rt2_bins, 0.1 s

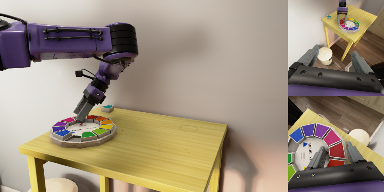R 417 -410 49, -10 60 -80, 99 16 0, 62. L 448 36 250, 4 -83 -56, -100 1 -10, 94. Camera -555 -445 382, 94 -21 -27, -22 -98 0

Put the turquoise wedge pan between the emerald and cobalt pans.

0 135 122 133 128 128 117 86 128 128 128 128 128 128 0
